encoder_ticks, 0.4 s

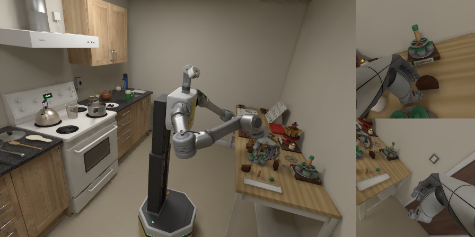R joints 37 84 -20 123 79 -72 31, 584 -393 1243, 0 0 -100, 96 30 0, 33, tips 15 26 134, 25 75 135, 7 75 135, -11 43 71. L joints 50 36 -54 69 36 -49 68, 822 223 941, 8 -28 -96, -97 -26 0, 33, tips 15 -26 134, 26 -75 135, 7 -75 135, -11 -44 72. Torso joints 855. Base. Camera 347 -1353 1772, -22 90 -37, 96 28 9
2472,3005,1824,3446,2943,1232,2399,33,15,26,134,25,75,135,7,75,135,-11,43,71,2612,2452,1437,2829,2456,1496,2824,33,15,-26,134,26,-75,135,7,-75,135,-11,-44,72,855,0,0,2048

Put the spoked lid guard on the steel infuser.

2473,3004,1822,3447,2943,1231,2399,33,14,26,134,25,75,135,7,75,135,-11,43,71,2612,2453,1437,2828,2457,1496,2823,33,14,-26,134,26,-75,135,7,-75,135,-11,-44,72,855,64,59,2049
